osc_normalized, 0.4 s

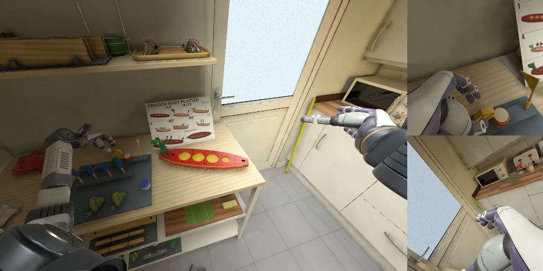R 539 -111 489, 71 62 -33, 67 -75 1, 96, tips 15 -12 123, 21 106 124, 4 106 125, -13 107 122, -28 104 102. L 459 711 140, 30 -37 -88, -77 -64 1, 35, tips 15 -22 125, 23 -72 126, 6 -73 125, -10 -40 66, -22 -39 59. Base. Head 24 38. Camera 129 35 673, 72 32 -62, 40 -91 0

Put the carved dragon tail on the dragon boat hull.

[0.000, 0.000, 0.000, 0.000, 0.000, 0.000, -1.00, 0.000, 0.000, 0.000, 0.000, 0.000, 0.000, 0.000, 0.000, 0.000, 0.000, 0.000, 0.000, 0.000, 0.000, 0.000, 0.034, -0.035, -0.185, 0.010, -0.003, 0.014, 0.46, 0.000, -0.011, -0.001, 0.000, 0.014, -0.002, 0.000, 0.019, 0.001, 0.000, 0.000, 0.000, 0.002, -0.006, 0.001, 0.000, 0.000, 0.000, 0.000, 0.000]
